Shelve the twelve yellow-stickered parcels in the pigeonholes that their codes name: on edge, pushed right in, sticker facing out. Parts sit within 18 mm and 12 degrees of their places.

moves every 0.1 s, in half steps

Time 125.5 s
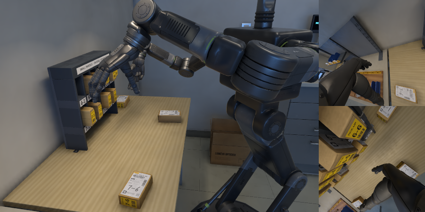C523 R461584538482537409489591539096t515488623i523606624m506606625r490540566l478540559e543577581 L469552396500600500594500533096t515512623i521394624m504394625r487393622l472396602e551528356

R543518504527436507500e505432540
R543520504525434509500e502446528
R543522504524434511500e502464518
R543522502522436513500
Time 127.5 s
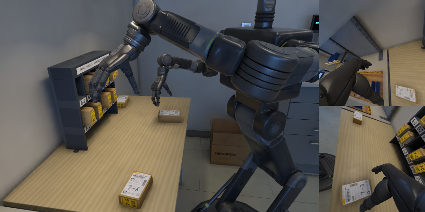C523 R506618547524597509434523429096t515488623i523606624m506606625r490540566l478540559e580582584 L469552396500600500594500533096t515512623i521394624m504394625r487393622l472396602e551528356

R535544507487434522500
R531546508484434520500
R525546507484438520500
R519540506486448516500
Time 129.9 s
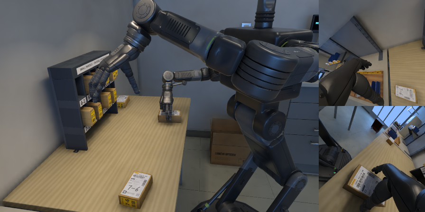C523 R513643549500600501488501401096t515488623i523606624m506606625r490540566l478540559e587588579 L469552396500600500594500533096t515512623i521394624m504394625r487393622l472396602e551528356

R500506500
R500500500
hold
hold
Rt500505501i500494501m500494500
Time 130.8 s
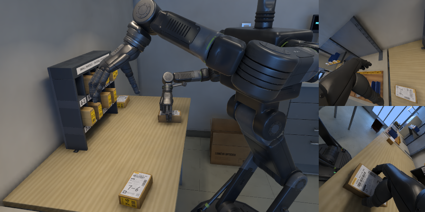C523 R513644549500600501488501401073t515502624i524590625m506591625r490540566l478540559e587588579 L469552396500600500594500533096t515512623i521394624m504394625r487393622l472396602e551528356

Rt500512500i500488500m500488500
Rt500508501i499497500m500498500r500500499
Rt500518500i499495500m500496499r500500497l501500498
Rt501526499i499492500m500493499
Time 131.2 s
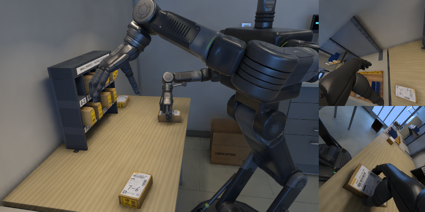C523 R513644549500600501488501401071t515504624i524589625m506589625r490540564l479540558e587588579 L469552396500600500594500533096t515512623i521394624m504394625r487393622l472396602e551528356

Rt501524499m500490499r500500497l501500497
R502492498t502524499i499488500m500488499r500500497
R500482498500502500500i499487500r500500497l500500498
R494472497500512500500r500500497l500500498
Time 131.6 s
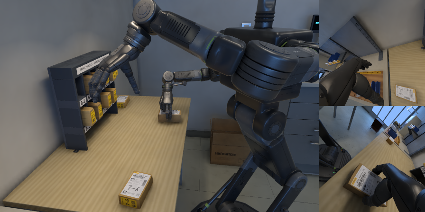C523 R512642549500600501487501401069t515505625i524589625m506589625r490540561l479540555e588588579 L469552396500600500594500533096t515512623i521394624m504394625r487393622l472396602e551528356

R485466494500526500500
R473468491500542500500t501523498r500501497l500501498
R462474489498556500500
R454482488498564502500l500501498
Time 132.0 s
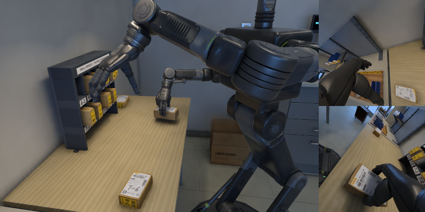C523 R506637548500600500456500410069t515505624i524589625m506589625r490541558l479541553e589590577 L469552396500600500594500533096t515512623i521394624m504394625r487393622l472396602e551528356

R450490488500568502500
R450494486500568500500r500501499l500501498
R450498486500570500500e494542456
R452504486500568500500
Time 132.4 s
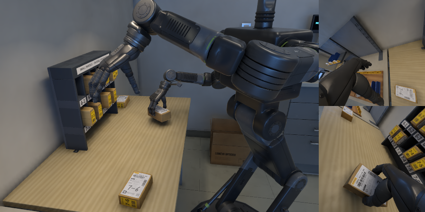C523 R496636546500600500419500442069t515505624i524589625m506589625r490542557l478542551e590597570 L469552396500600500594500533096t515512623i521394624m504394625r487393622l472396602e551528356

R454510486500564502500r499501499
R462516489500554502500
R477522493500540500500
R489524495500522500500
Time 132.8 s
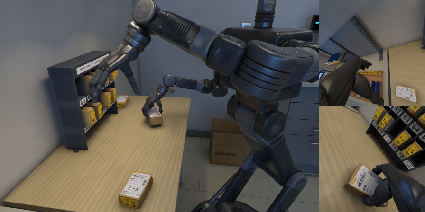C523 R489641544500600499404500473069t515505624i524589625m506589625r490542556l478542551e587605560 L469552396500600500594500533096t515512623i521394624m504394625r487393622l472396602e551528356

R498520498500510500500
R500512498
R502506500
hold
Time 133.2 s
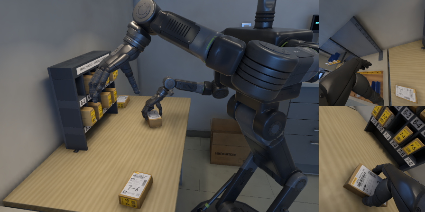C523 R488643544500600499403500476069t515505624i524589625m506589625r490542556l478542551e587607557 L469552396500600500594500533096t515512623i521394624m504394625r487393622l472396602e551528356

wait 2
R500498500t500512500i500494500m500494499
Rt500499500i500499500m500499500
R500498502i500501500m500501500
R500498502t500499500i500502500m500502500
Rt500499500i500503500m500502500
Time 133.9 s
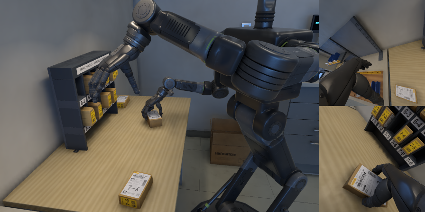C523 R488644544500600499403500475074t515501624i524590625m506591625r490542556l478542551e587606557 L469552396500600500594500533096t515512623i521394624m504394625r487393622l472396602e551528356

R500498502t500499500i500503500m500503500
R500496502t500493500i500508500m500508500r500500503l500499503
R501494504498500500500t500489499i500511500m500513500r500499504
R497488510488500498500t500489499i500510499m500512500r501497504l501498506
